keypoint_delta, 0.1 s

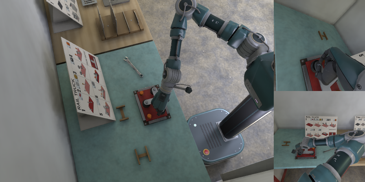R 127 1196 446, 0 100 0, -48 0 -88, 2, tips 17 35 106, 18 57 108, 7 45 62, -10 43 56, -22 42 51. Base. Camera 1245, 0 91 42, 100 0 0

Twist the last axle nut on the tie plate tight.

R499500501501501495497501509t502507496i502493496m500500500r500500500l500500500 B500500500
